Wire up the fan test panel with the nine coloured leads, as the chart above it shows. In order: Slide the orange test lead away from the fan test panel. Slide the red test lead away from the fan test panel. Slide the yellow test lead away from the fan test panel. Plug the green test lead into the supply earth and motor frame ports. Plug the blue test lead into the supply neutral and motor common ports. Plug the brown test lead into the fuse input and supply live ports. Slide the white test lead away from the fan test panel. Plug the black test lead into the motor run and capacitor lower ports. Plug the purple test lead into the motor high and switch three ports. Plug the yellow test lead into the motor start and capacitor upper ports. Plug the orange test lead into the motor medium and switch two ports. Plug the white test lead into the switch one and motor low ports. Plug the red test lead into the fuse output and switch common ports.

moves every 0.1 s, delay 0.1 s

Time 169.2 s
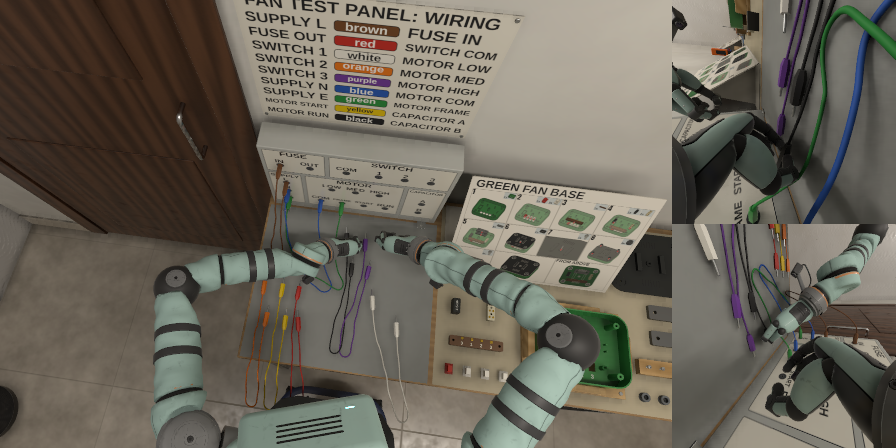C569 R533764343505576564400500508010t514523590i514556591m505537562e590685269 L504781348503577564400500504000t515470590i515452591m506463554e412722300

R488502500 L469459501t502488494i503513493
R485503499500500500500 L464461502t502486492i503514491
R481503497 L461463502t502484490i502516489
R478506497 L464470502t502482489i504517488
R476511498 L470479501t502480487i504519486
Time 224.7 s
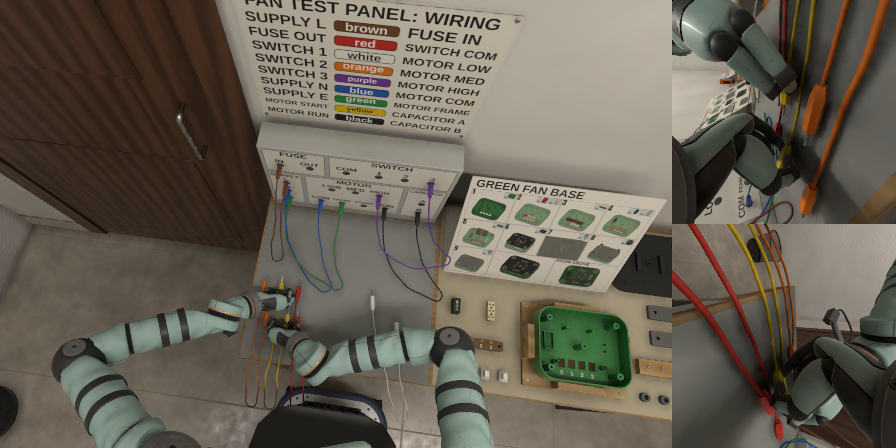C569 R466785294507577564400501510002t513527591i516546592m505537555e558731271 L462784314509577564401500514000t515471590i515452591m506463555e374720264

R508463506t503514492i502487492m500500498 L499460503t500492496i501507496m500499498
R510457508t503511494i502490494e511468512 L498454504t500493496
R510453510500500502500t502514493i502488493m500501499e513464511 L498452504499500500500t500491496i500508496
R510451512499500504500t503516492i503486491e515464508 L498451505498500499500t501489494i502510494
R511450513499500504500t502514493i502489493 L498451505498501498500t501487493i502512493
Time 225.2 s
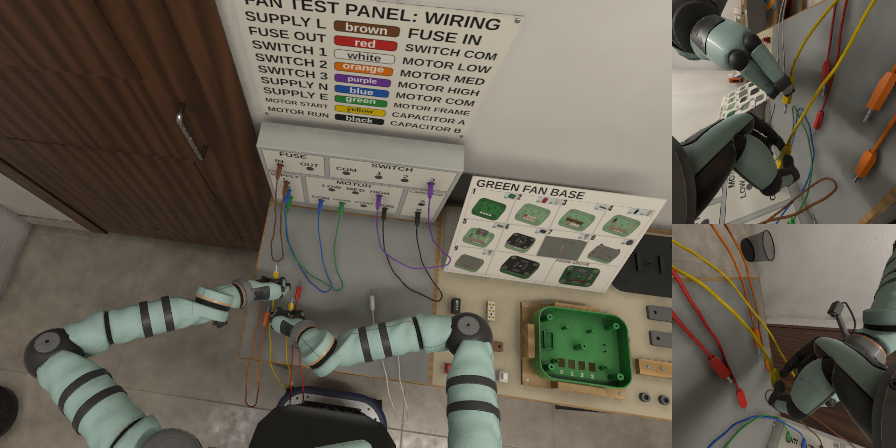C569 R470763299505577564400498509000t515533589i517541590m505537553e565714277 L461761317509577563401501514001t515471590i515452591m506462552e371699266

R511450512499500503500t502515492i503487491 L498452505t502485492i503514492
R509460509499500502500t503517489i504484488 L499461504499500499500t502483490i503516490
R504480504t503518488i504484487 L500481501t502482489i502517488
Lt502484491i502514490
Rt503519487 Lt502489494i502511493
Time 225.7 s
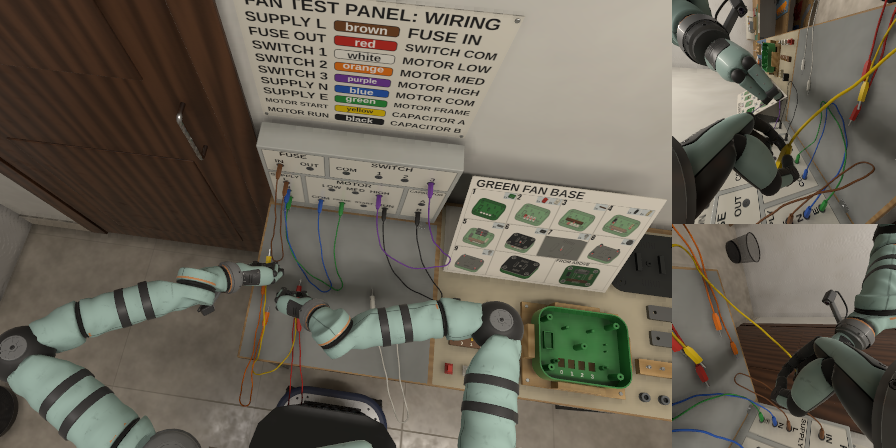C569 R474744304501578562401494509000t515533590i516541591m505538552e570702278 L460743319511578561401503514001t514471590i516452591m506462552e370687265

R501499499t503517489i504486488m500501499 L501499499t501493497i501507496
Rt502512492i503490492m500501498
Rt501507495i501494495
Rt501502498i501498498m500501498 Lt501492496
Rt500500499i501500500m500500501
